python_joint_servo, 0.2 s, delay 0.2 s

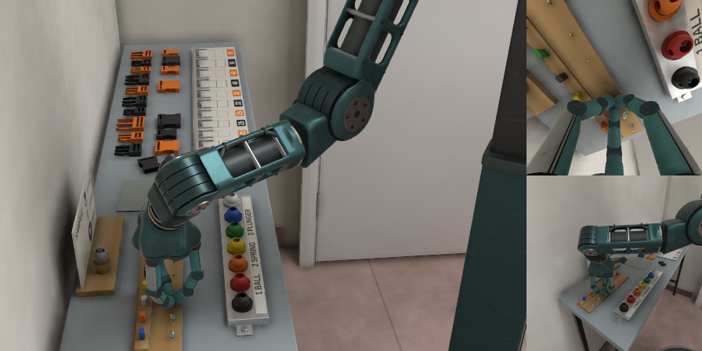R joints -66 23 66 -40 -91 -87, 319 354 30, 0 0 -100, -89 46 0, 2, tips 0 -9 152, 8 4 153, -8 5 152. Torso joints 769. Base. Camera -186 1033 738, 39 -77 -51, -89 -46 0
arm.servo_j([-1.143, 0.396, 1.152, -0.696, -1.588, -1.516])
arm.gripper.move(0.002)
arm.move_thumb(0.000, -0.009, 0.152)
arm.move_index(0.008, 0.004, 0.153)
arm.move_middle(-0.008, 0.005, 0.152)
torso.move(0.769)
base.move(0.000, 0.000, 0.000)

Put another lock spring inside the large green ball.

arm.servo_j([-1.066, 0.203, 1.573, -0.706, -1.713, -1.722])
arm.gripper.move(0.000)
arm.move_thumb(0.000, -0.003, 0.149)
arm.move_index(-0.001, 0.000, 0.148)
arm.move_middle(-0.001, 0.000, 0.148)
